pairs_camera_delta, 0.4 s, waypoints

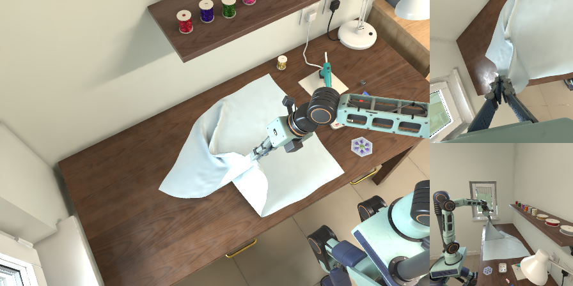R 122 32 1059, -45 42 79, 84 -8 53, 2. Camera 1285, -5 -47 -88

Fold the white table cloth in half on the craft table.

position x=+73 y=-20 z=+43 rotation rx=-5.8 ry=+11.3 rz=+8.3 grip=+3
